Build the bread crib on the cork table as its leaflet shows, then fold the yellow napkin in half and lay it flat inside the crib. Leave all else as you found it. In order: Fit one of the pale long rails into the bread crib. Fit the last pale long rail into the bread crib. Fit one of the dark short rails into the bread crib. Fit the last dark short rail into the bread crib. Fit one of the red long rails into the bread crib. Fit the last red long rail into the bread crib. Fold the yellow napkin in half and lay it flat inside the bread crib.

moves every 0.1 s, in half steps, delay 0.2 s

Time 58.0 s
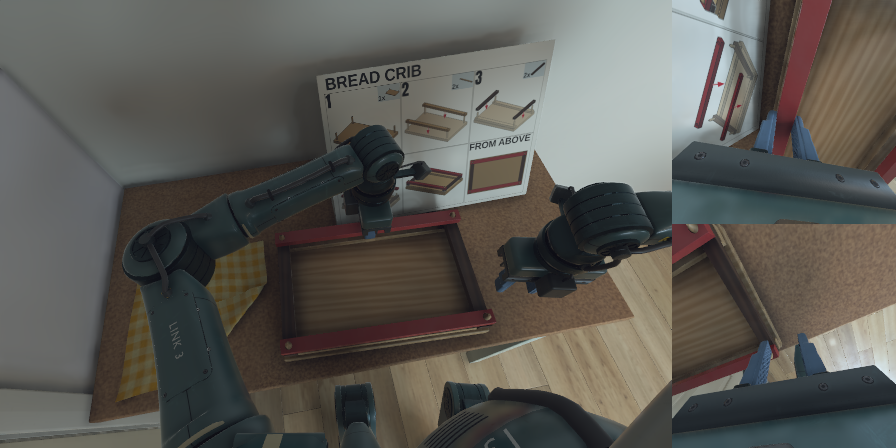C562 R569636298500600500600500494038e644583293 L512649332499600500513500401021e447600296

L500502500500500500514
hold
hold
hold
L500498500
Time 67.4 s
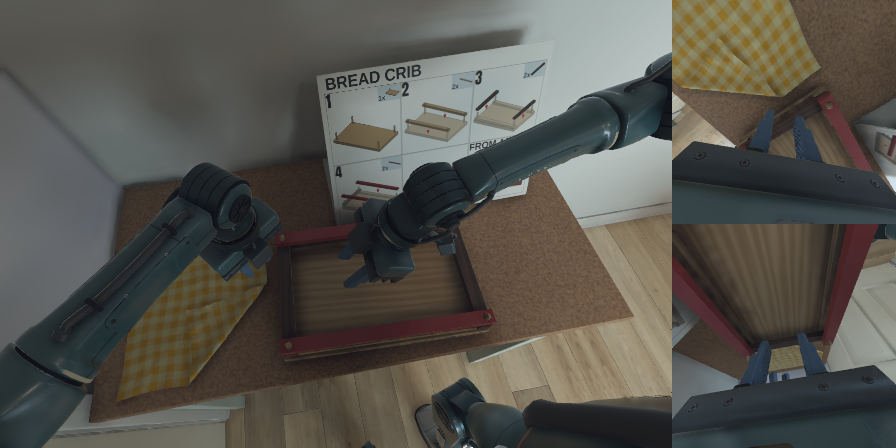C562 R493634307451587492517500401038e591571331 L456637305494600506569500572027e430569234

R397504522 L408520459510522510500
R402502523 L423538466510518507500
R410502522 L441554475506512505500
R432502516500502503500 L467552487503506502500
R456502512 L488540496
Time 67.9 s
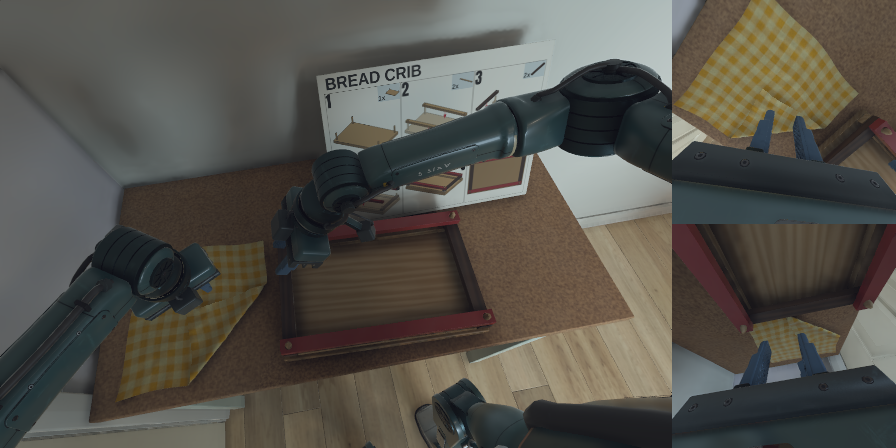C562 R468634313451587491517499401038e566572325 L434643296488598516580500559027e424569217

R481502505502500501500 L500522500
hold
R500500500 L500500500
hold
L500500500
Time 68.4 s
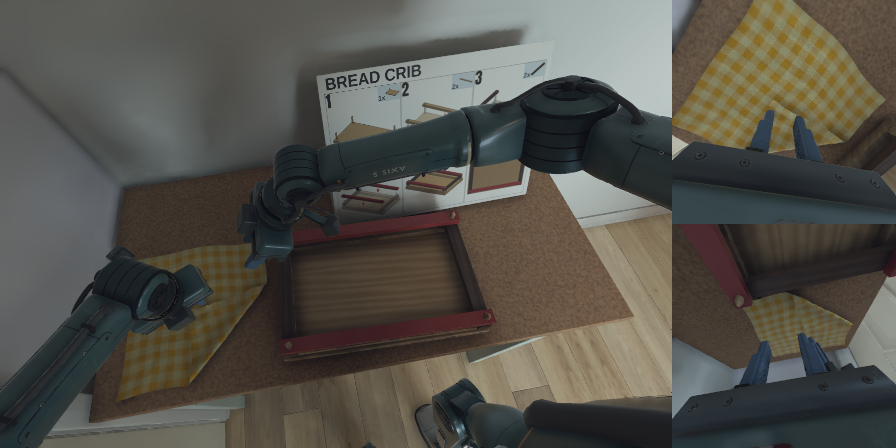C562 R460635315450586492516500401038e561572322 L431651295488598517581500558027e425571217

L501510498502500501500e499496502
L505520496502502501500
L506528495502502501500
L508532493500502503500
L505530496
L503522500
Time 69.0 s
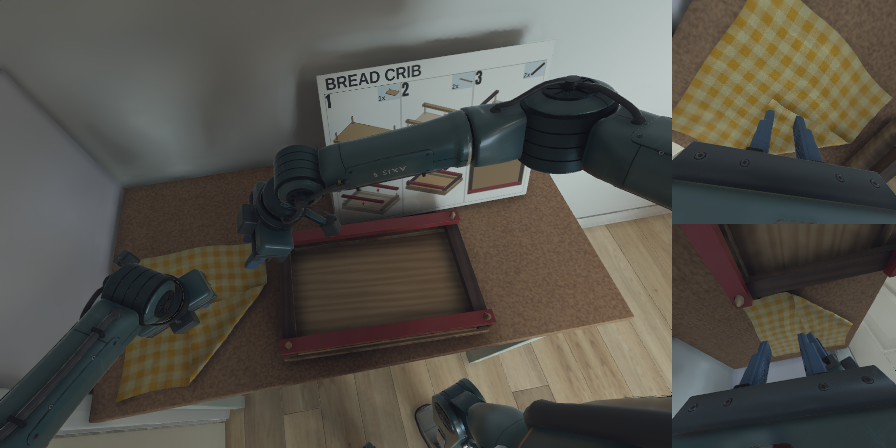C562 R460635315450586492516500401038e561573322 L432656294487598518582501557027e425573217

L501518498
L500514500502500501493
L500508500500500500500
L500504500498500499489
hold
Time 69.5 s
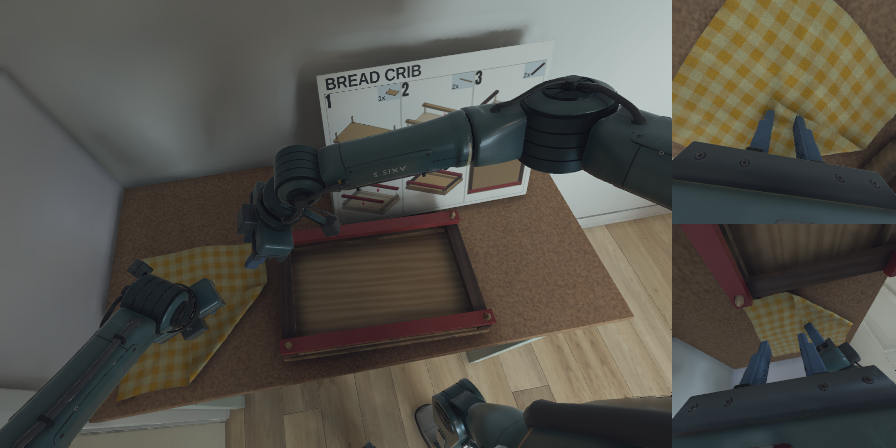C562 R460635315450586492516500401038e561572322 L433661294486597518582501557020e427575218

L500502500498500499495
hold
L498502499498500499495
hold
L500502500
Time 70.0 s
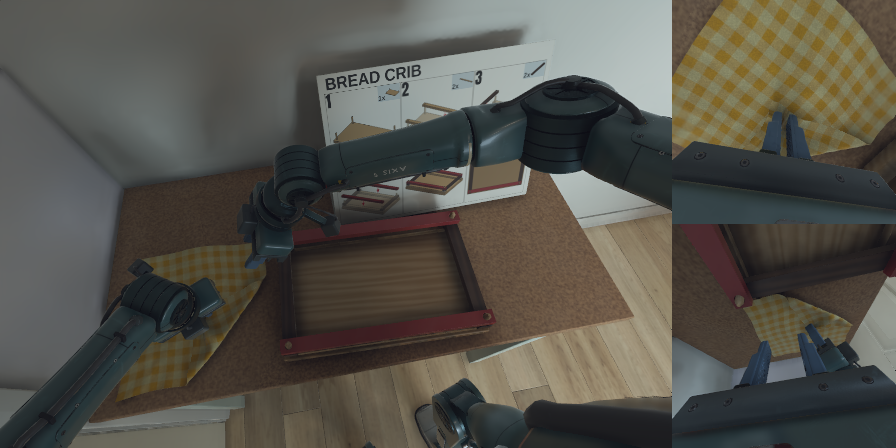C562 R460635315450586492516500401038e561573322 L433661294487598517582501557002e427575218

L500502500498500499500
hold
L500500500498500499500
L500496500
L500492500
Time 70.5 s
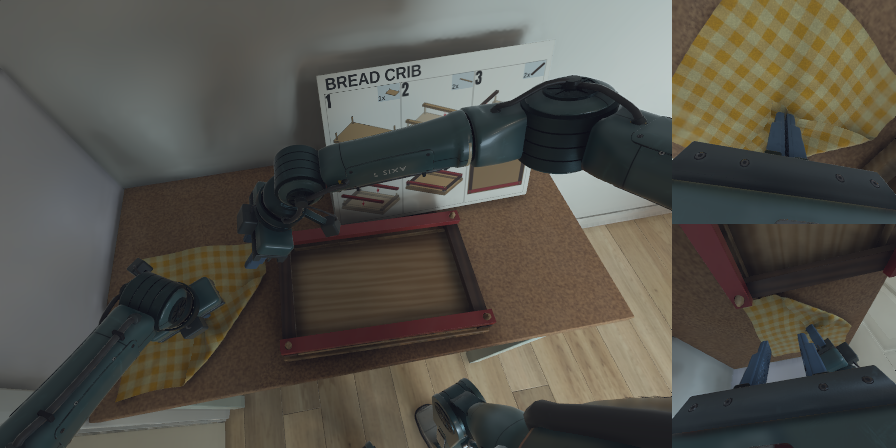C562 R460635315450586492516500401038e561573322 L433661294488598516582501557002e427575219

L499486502
L499482502
L500482500
L501490498
L500496500
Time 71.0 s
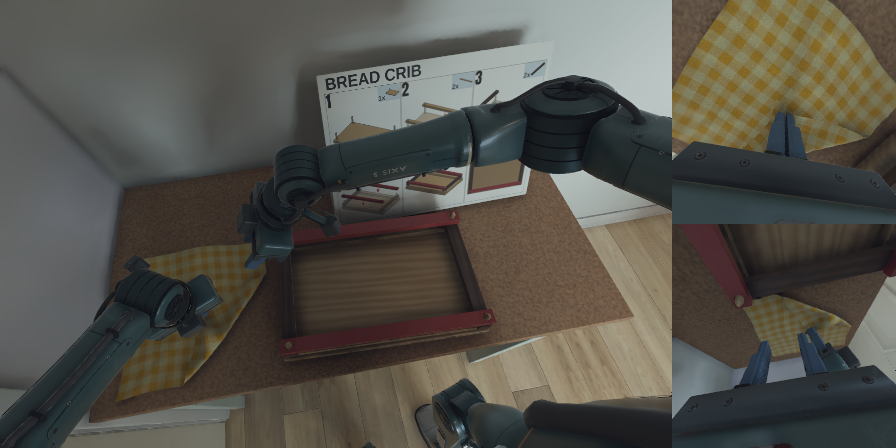C562 R460635315450586492516500401038e561573322 L433657294488598516582501557002e426573218

hold
hold
hold
L509490492
L522478484
L538472474502500501500
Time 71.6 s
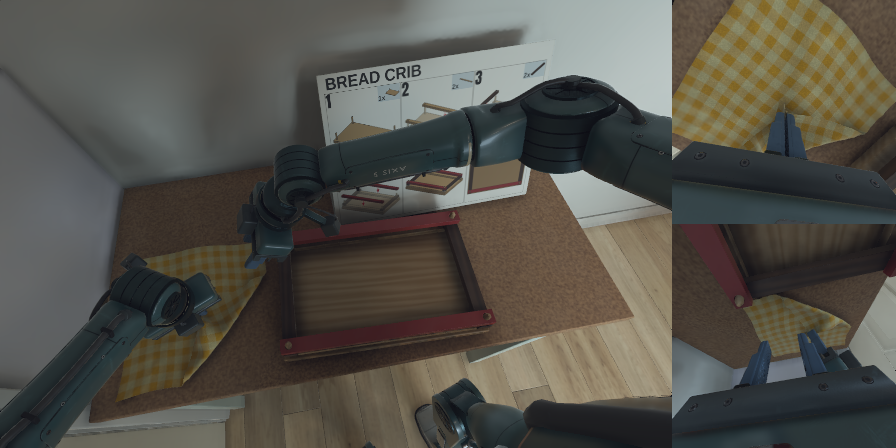C562 R460635315450586492516500401038e561573322 L433657294488598516582501557002e425573217

L554474466503500502500
L562494459
L560516458e501508488
L548534467
L537542478
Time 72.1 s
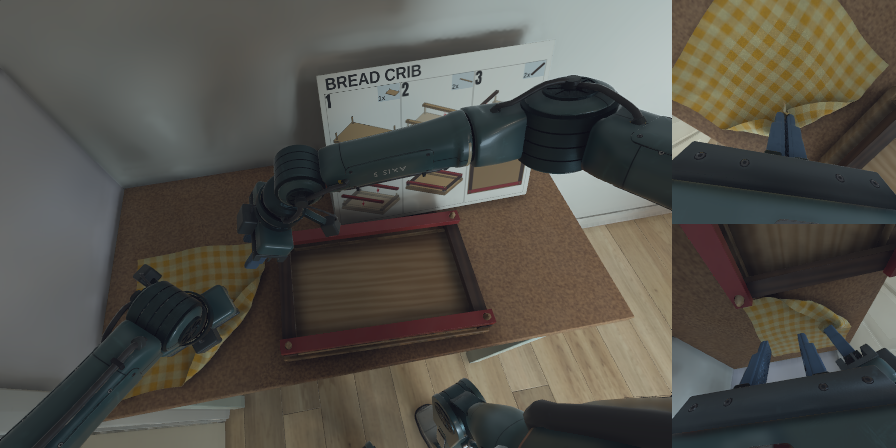C562 R460635315450586492516500401038e561573322 L446652285487598517582501557002e424572212

L532534482
L523518483500500500516
L514508491
L505502496
L500500500
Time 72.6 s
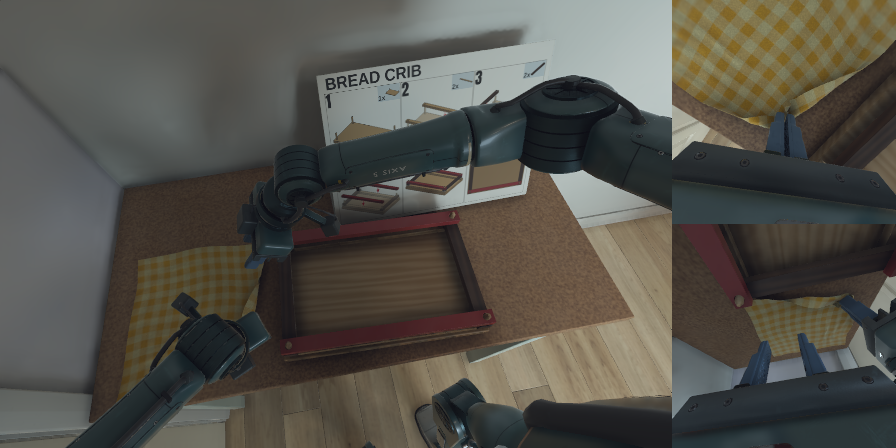C562 R460635315450586492516500401038e561573322 L455660280487598518582501557011e426577211

hold
L500498500
L500496500
hold
hold
hold
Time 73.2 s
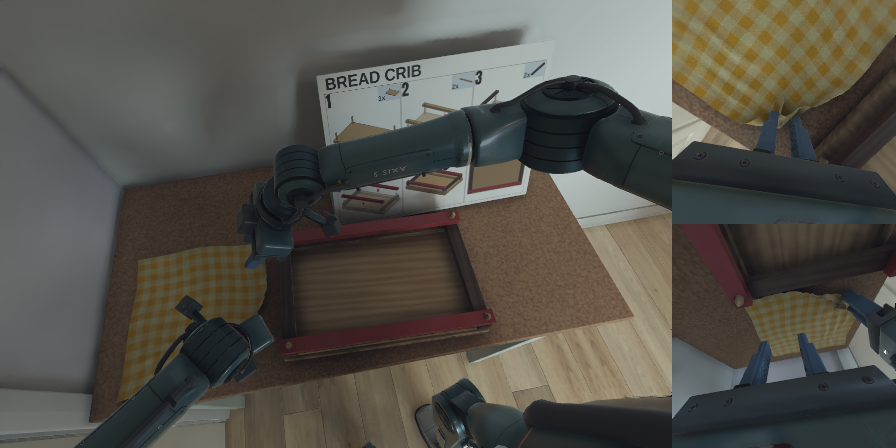C562 R460635315450586492516500401038e561573322 L455659279487598518582501557018e426576211

hold
L497484500
L493466502498498499520
L482458504498492499500
L467460507497482498500
L457472510496472495500
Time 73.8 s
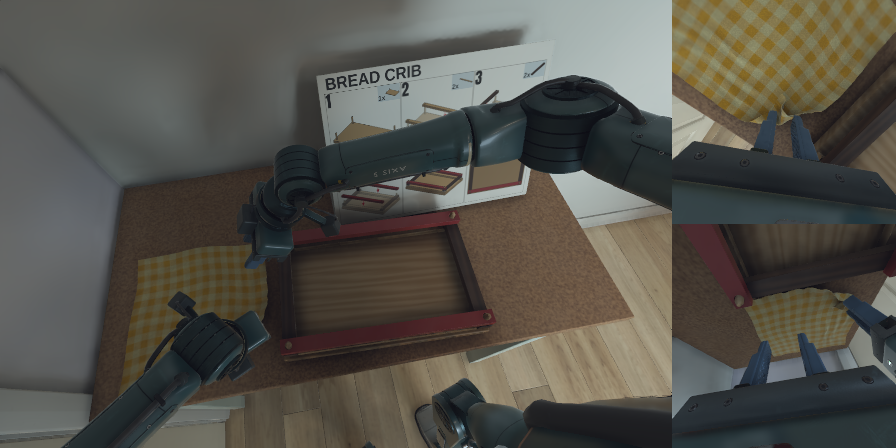C562 R460635315450586492516500401038e561573322 L453653280487598517581501559030e425574210

L449484511496466495500
L445492513496464495500
L442494513496464495500e497488508
L442496513496466495500
L441498515496464495500
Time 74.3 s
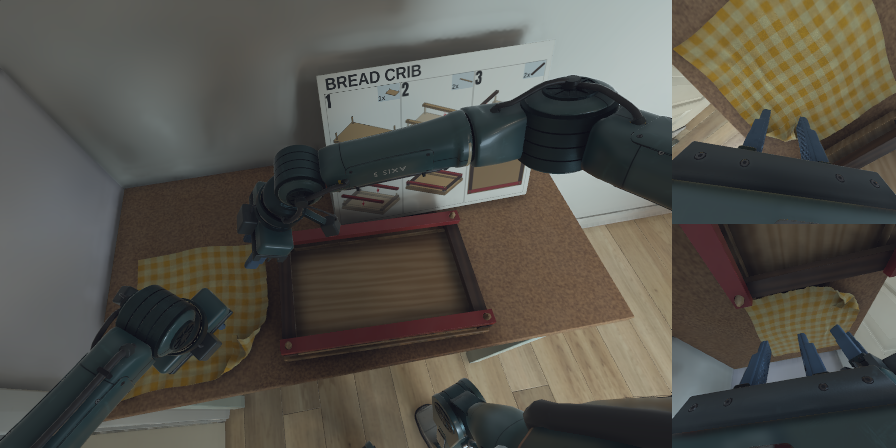C562 R460635315450586492516500401038e561573322 L437649283488599508556500583038e423571210

L442502513496464495500
R498500499500500500492 L442502513496464495500
R490502487 L442504513498464493500
R481506473 L442506516499464494500
R466512449500502500500 L441508515499464494500
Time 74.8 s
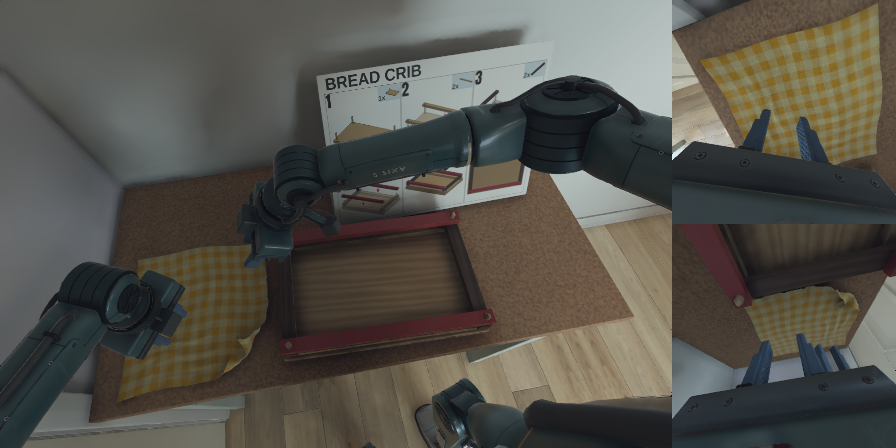C562 R459635313450586492516500401030e560573322 L421649287492600502525500597038e424571214

R456520436 L442508516499464494500
R461544445500502500500 L443510515499466494500
R475564463 L443510515499466494500
R491562483 L452508513501472496500
R498542496 L467504510501480498500
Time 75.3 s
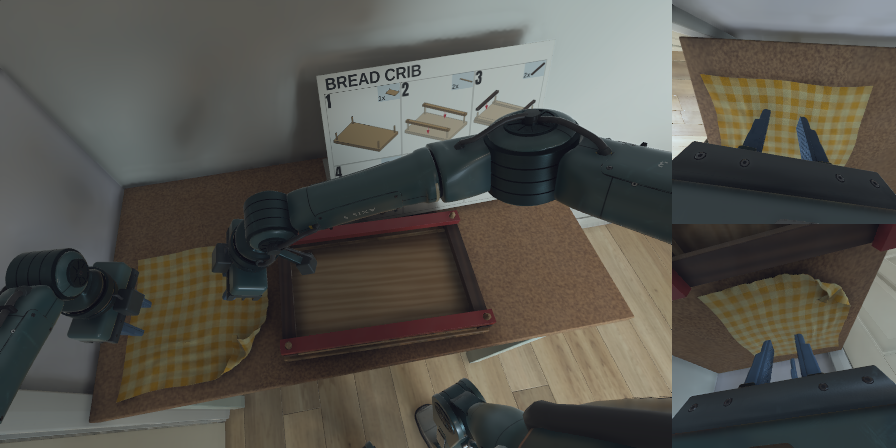C562 R450645300451587492515500401030e549578312 L407652290498600499495501600038e427573222

R500522500 L482502504500488500500
hold
hold
hold
R510508500500502500508 L500516500501502498500
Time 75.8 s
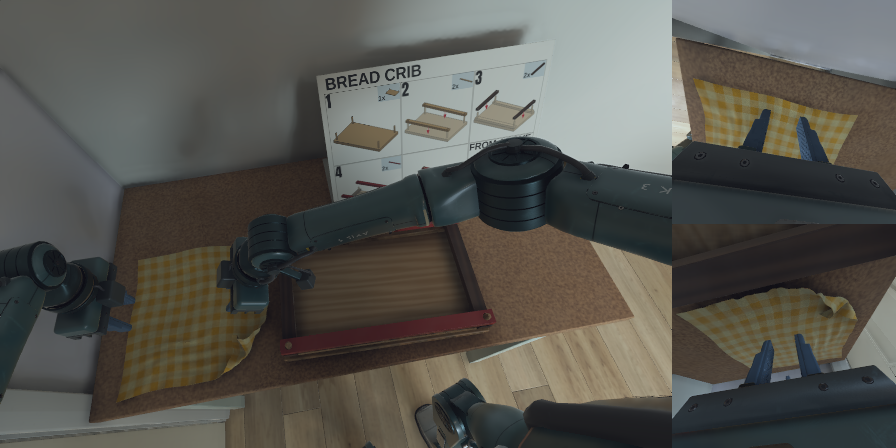C562 R450650300450586493515500401030e548581309 L403652292499600499485500599038e428573225

R518516499 L503530500500504497500
R527526498499502502500 L506534499500504497500
R528530499499504502500 L504530498
R521526499 L501526498
R510522500 L500522500
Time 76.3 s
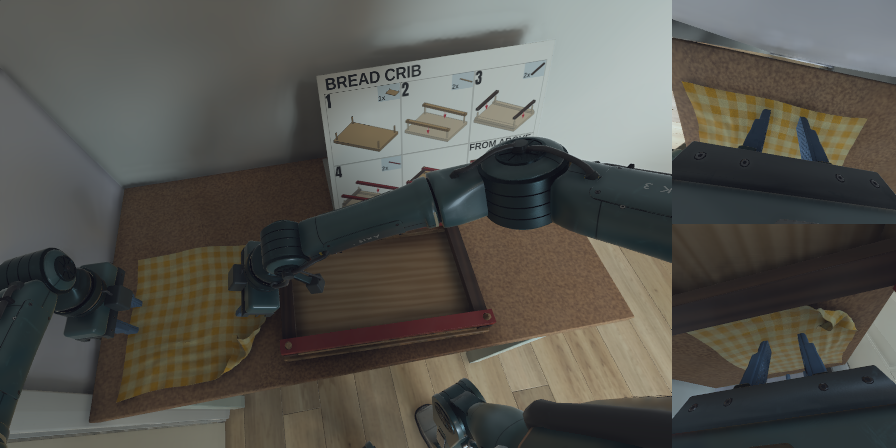C562 R455656300449586494512500401038e553583311 L404660291501600499487501599038e430577227

R504520501 L500514500
R500518500502500501493 L500504500500500500493
R498510499
R498504499500500500486 L500504500500500500492
R500502500500500497500
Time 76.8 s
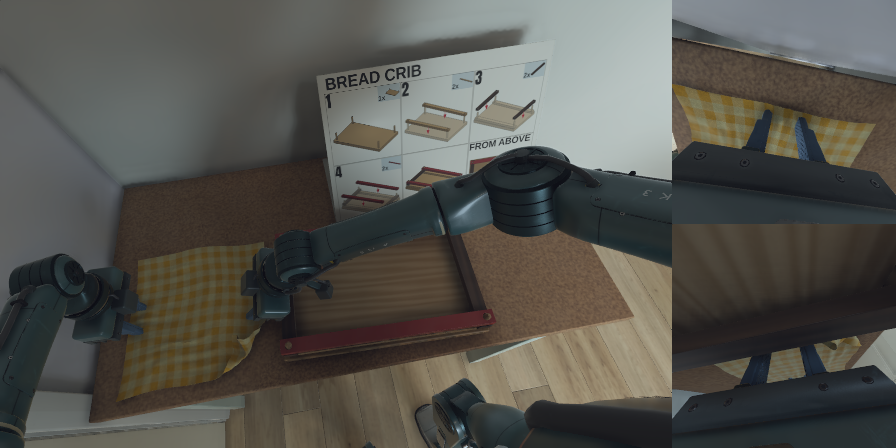C562 R456660299449586494512500401031e554586310 L404662291501600500487501599031e431578228

R500502500500500497494 L500504500499500502493
hold
R500502503500500497493 L498504499500502503492
hold
R500502500501500498496 L498504499500500500496
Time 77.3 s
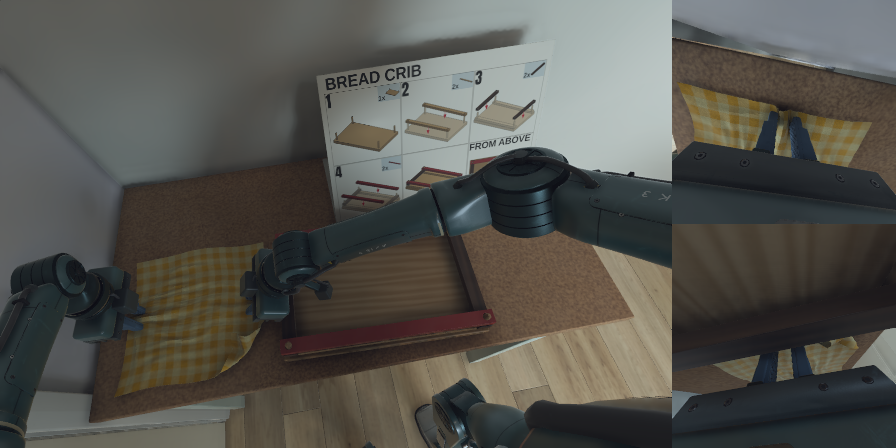C562 R456660300451587494512500401011e553585310 L403662291499600500488500599011e431578228

hold
R500502500500500497495 L498502499499500502495
hold
L497502500500500503500
R499500502 L497500500
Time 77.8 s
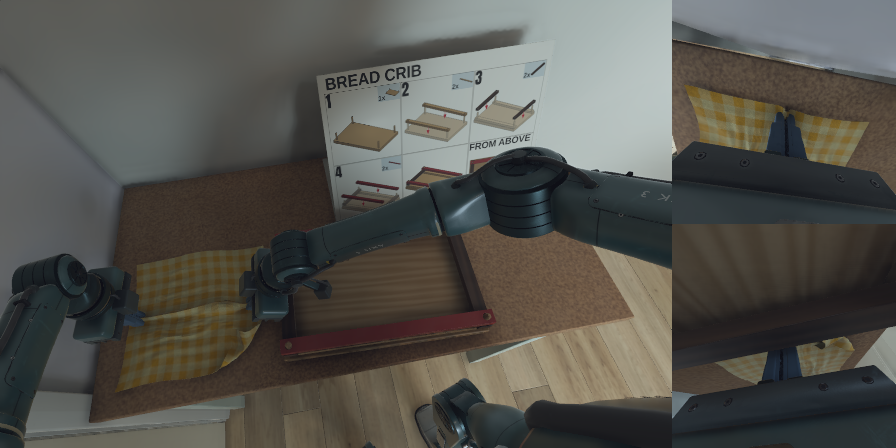C562 R456660299452587494512500401001e552585309 L403662291498600499487501599001e431578228

R499496502 L498498499
R500492500 L500492500e494490498
R500486500 L500486500
R500482500e499484512 L500482500
R500480500 L500480500
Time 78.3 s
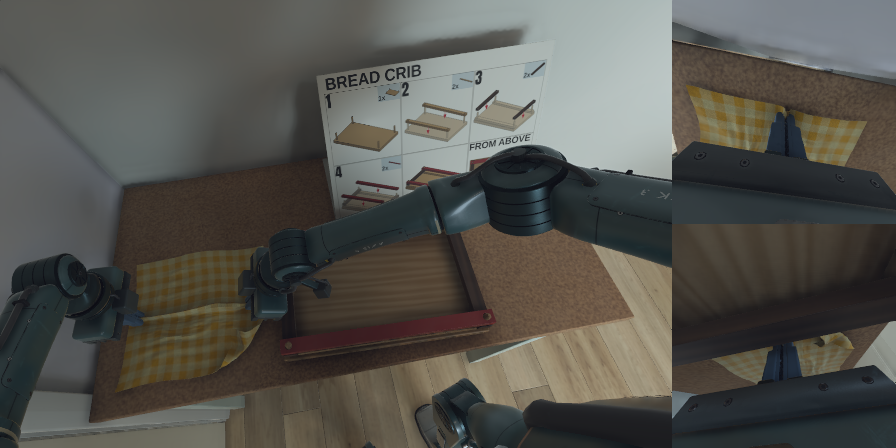C562 R456658300452587494512500401001e553584310 L403660291497600500487500599001e430576227

R500486500
L498496499
hold
L500500500
R498498499 L500498500
R498486499 L502484501500500497500
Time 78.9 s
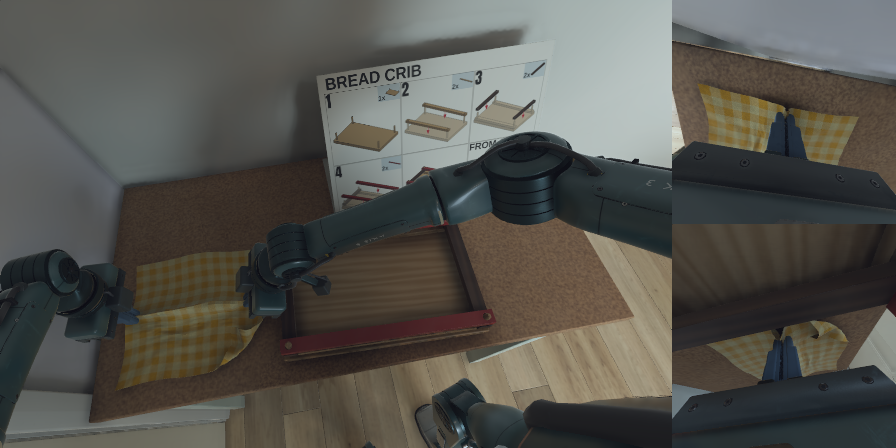C562 R456655300452587494512500401001e553582312 L403657291498600500487500599001e429575226

R500466500500500503500 L502466501
R502442501 L502442501500500497500
R502420501 L500422500
R500408500 L500410500
R500404500 L500404500e482458481
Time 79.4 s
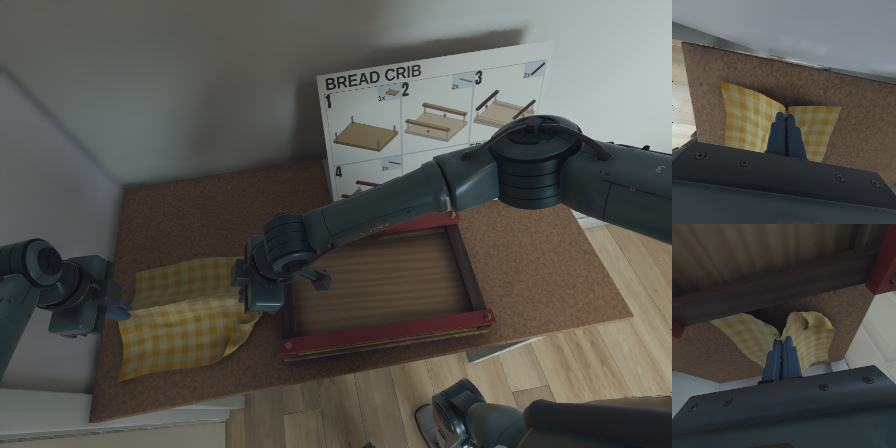C562 R456643299450587494512500401001e554576317 L403645292499600499487500599001e426570223

R500404500 L500402500e483454482
R505404504 L504404501e487458487
R520410507 L520410507
R536416512 L537416514
R560438523 L561436522
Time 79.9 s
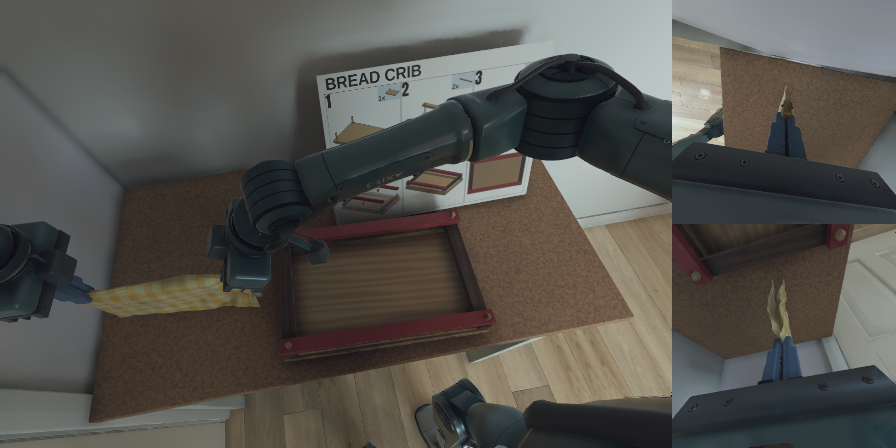C562 R458617300451587494512500401001e557563324 L405619292499600500487500599001e422559219

R582460530 L581460529
R593482533 L594482535
R598494537 L598494537e512502534
R598502537 L599500535e514502541
R597502534 L598500537e518502546
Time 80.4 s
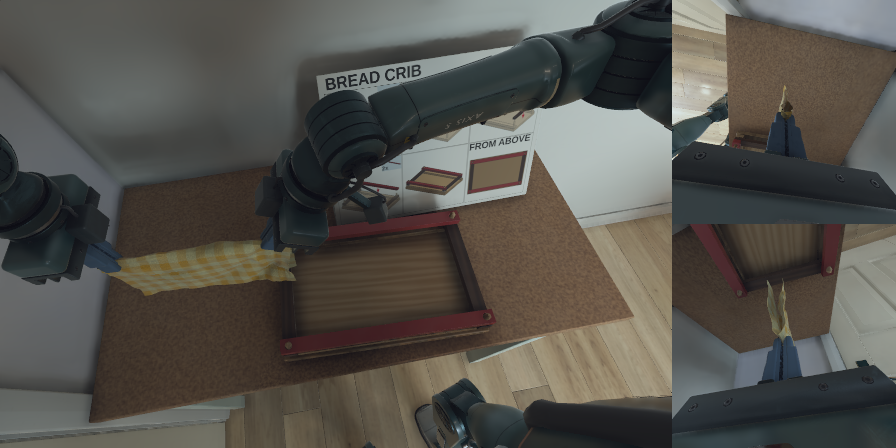C562 R480607308450587494512500401001e579558333 L427609300499600499487500599001e423558225

R597502534 L599500535e522508550
R598500537 L599500535e527512551
R598500537 L597500534e530508553
R597502534 L598500537
R597502534 L598500537
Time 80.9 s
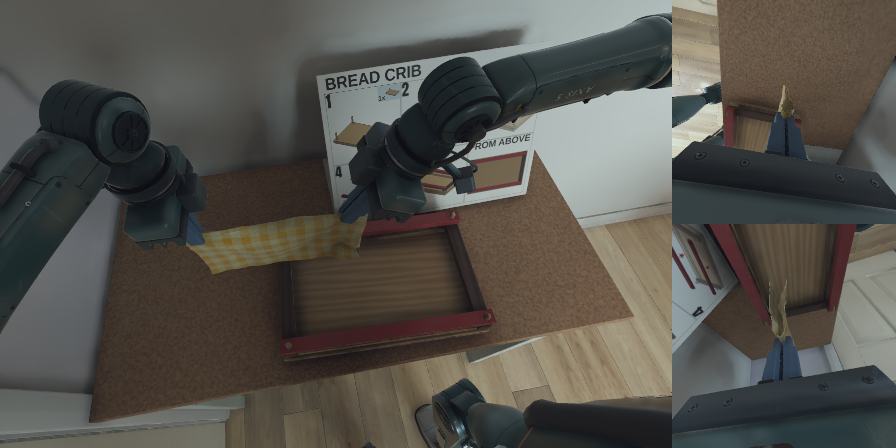C562 R507607318450587494512500401001e608557334 L454609310499600500487500599001e430559239

R596500536 L597500534
R592500535 L591500532
R582502530 L582500530
R564502521 L563500523e535496537
R542500514 L540500513
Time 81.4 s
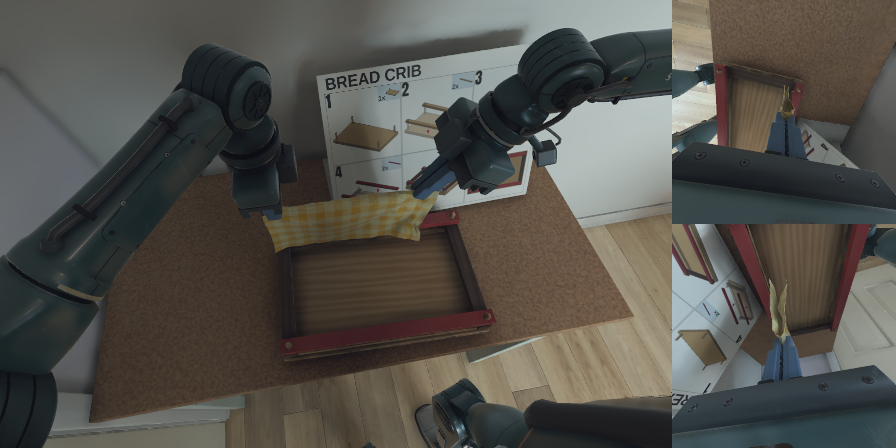C562 R532607327450587494512500401001e634554325 L479609320499600500487500599001e443561255

R520500507 L518500506
hold
hold
L500500500
hold
